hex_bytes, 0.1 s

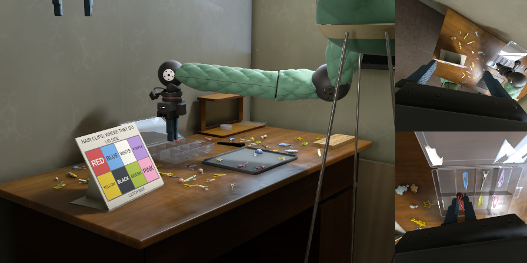R -84 381 1742, 0 100 -1, 48 0 88, 14. L -327 -20 1470, 0 100 0, 46 0 89, 110. Base. Camera 450, 0 20 98, 100 0 0

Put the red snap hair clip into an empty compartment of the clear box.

87F79080E7FB7FE8BCE4A8087FA806800800800000800800800
